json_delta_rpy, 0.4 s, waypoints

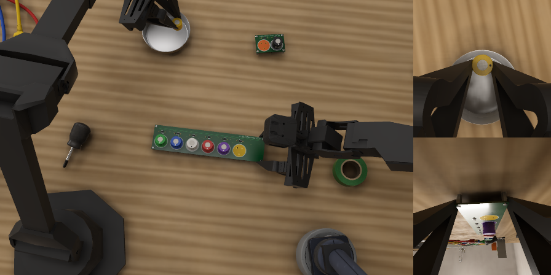R 211 90 18, 14 63 -76, -98 21 -1, 49. L 475 243 65, -21 -45 -87, -91 41 1, 18. Camera 41 215 849, 24 -2 -97, -9 -100 0

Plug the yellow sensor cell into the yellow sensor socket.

{"right": {"position": {"x": -0.1, "y": 0.0, "z": 0.0}, "rotation": {"roll": 0.0, "pitch": -0.1, "yaw": 0.0}, "grip": 0.59}, "left": {"position": {"x": -142.9, "y": -56.6, "z": 11.3}, "rotation": {"roll": -0.1, "pitch": 0.7, "yaw": 6.5}, "grip": 0.13}}
